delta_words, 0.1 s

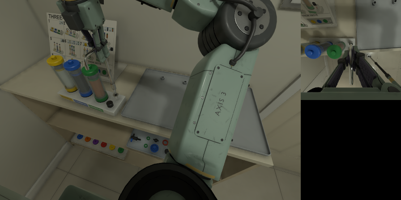R -160 217 386, 5 99 13, 93 0 -37, 9. Base. Head 18 49. Camera 1328, 0 75 66, 100 0 0

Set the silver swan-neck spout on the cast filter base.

R down 4 close 9 B500500500 E500500
